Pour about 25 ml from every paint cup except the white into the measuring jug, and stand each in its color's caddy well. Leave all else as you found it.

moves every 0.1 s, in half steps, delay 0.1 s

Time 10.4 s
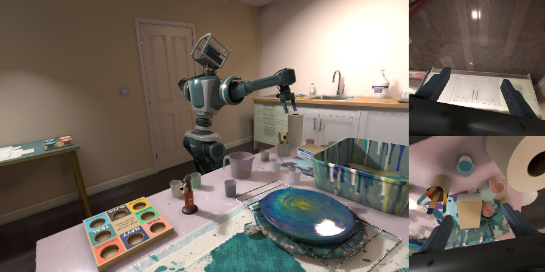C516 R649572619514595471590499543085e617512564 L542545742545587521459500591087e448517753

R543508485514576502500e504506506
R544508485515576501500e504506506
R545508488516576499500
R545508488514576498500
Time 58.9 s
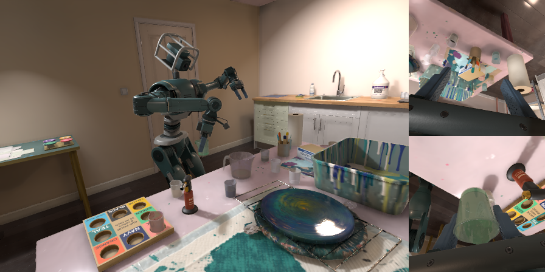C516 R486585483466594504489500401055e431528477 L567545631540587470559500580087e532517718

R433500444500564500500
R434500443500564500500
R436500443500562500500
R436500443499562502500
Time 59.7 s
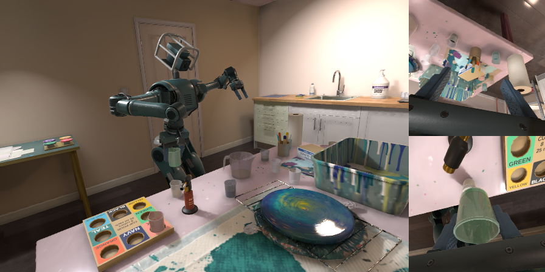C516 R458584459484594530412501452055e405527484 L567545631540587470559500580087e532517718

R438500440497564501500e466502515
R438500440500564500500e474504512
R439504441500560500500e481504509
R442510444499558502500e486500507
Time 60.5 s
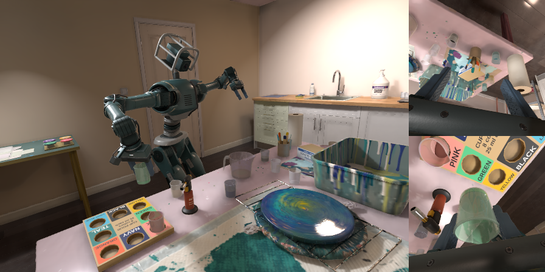C516 R436594438509594533404500527055e400528486 L567545631540587470559500580087e532518718

R494582493497506501500
R499572497
R499554502500500500500
R500534500
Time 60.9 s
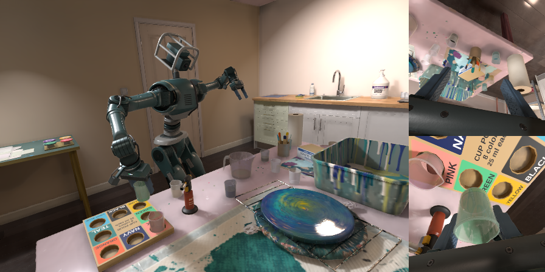C516 R435610437510594532405500530055e405529484 L567545631540587470559500580087e532518718

R500514500
hold
hold
hold
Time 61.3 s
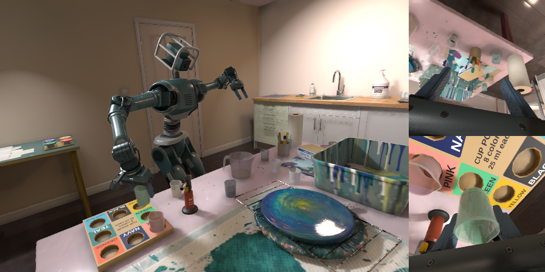C516 R435612437510594532405500530055e406529483 L567545631540587470559500580087e532518718

R500500500
hold
hold
hold
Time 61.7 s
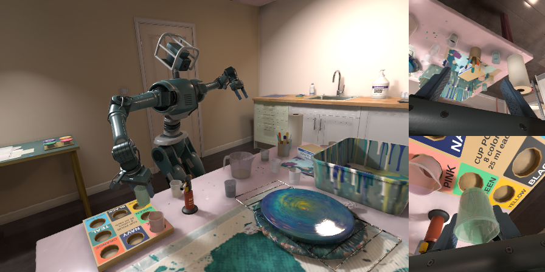C516 R435612437510594532405500530055e406529483 L567545631540587470559500580087e532518718

R503506499
R506512501
R507524503
R505532503
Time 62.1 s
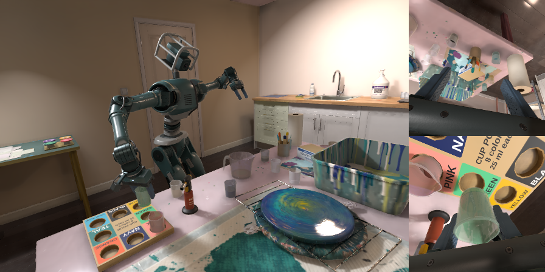C516 R436614437510594532404500530055e408529482 L567545631540587470559500580087e532518718

R504540500
R504542500
R502542501
R500538500
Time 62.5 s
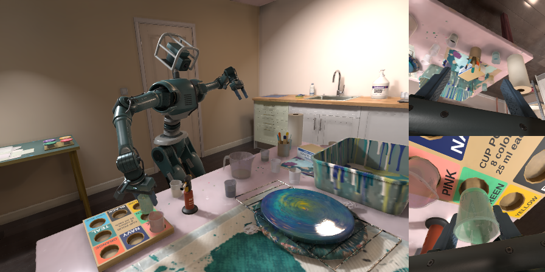C516 R437623437510594532404500530055e414531480 L567545631540587470559500580087e532518718

R500532500
R500526500
R500522500
R500520500
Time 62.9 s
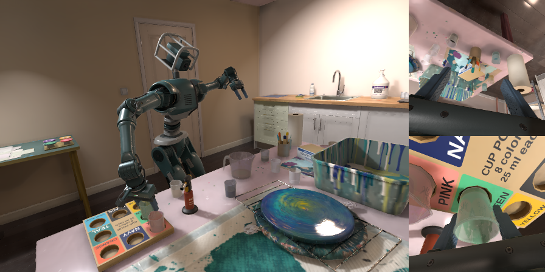C516 R437629437510594532404500530055e419534479 L567545631540587470559500580087e532518718

R499514502
R500508500503502499500
hold
hold
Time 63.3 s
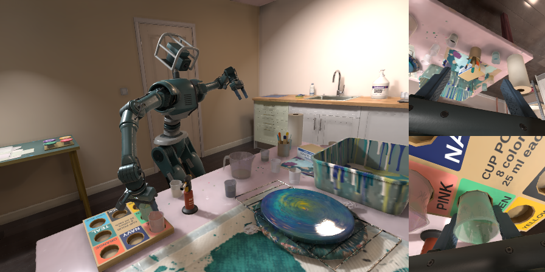C516 R437631437511594533405500530055e421535479 L567545631540587470559500580087e532517718

hold
hold
R500502500
hold
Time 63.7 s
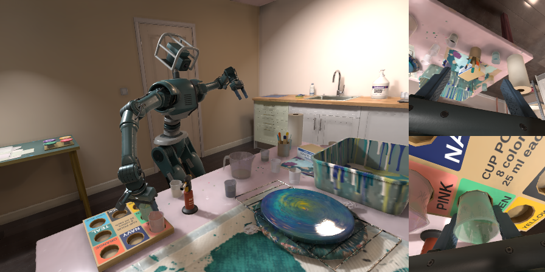C516 R437631437511594533405500530055e421535479 L567545631540587470559500580087e532518718

hold
hold
R500500500
hold
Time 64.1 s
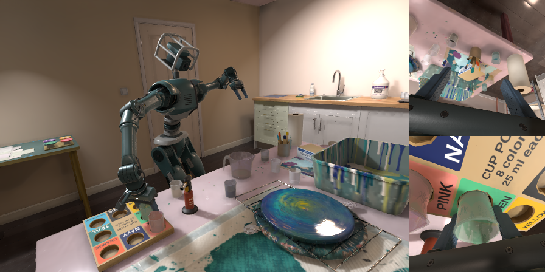C516 R437631437511594533405500530055e421535479 L567545631540587470559500580087e532518718

hold
hold
R500500500500500500515
hold
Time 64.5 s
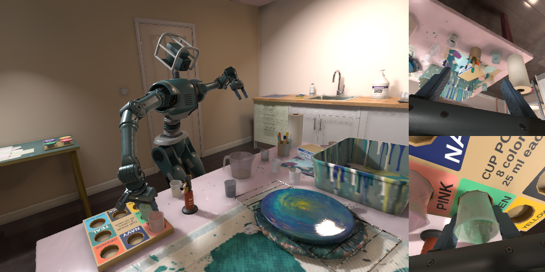C516 R437631437511594533405500530055e421535479 L567545631540587470559500580087e532518718

hold
hold
hold
R500496500
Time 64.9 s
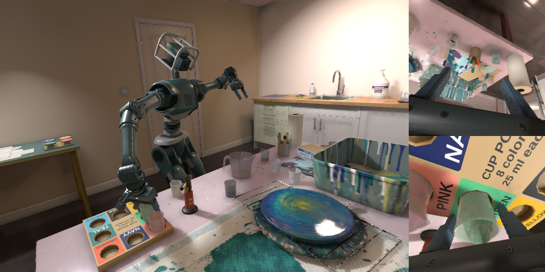C516 R437631437511594533405500530070e421535479 L567545631540587470559500580087e532518718

R500492500
R499476502
R502458501
R500438500
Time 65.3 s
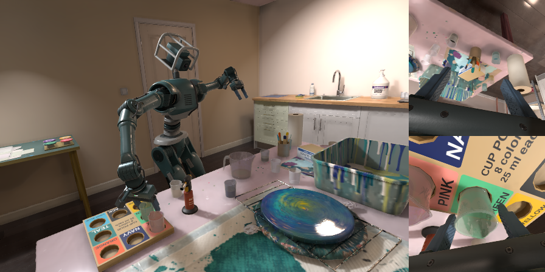C516 R437626437511594533405500530070e416532480 L567545631540587471559500580087e532518718

R500422500
R502408501
R504402502
R517408506499502502500
